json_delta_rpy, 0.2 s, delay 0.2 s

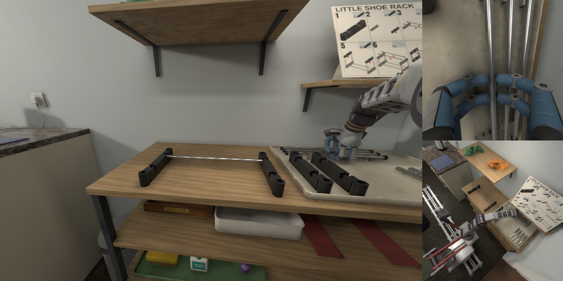R 969 -271 12, 38 0 -92, 92 -1 38, 11, tips 18 -14 129, 18 13 129, -18 14 129, -18 -13 129. Base. Head 7 18. Camera 327 201 271, 94 11 -31, 12 -99 0

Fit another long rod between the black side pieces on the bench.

{"arm": {"position": {"x": 0.0, "y": -0.3, "z": 0.3}, "rotation": {"roll": -0.3, "pitch": 0.4, "yaw": -0.1}, "grip": 0.13}}
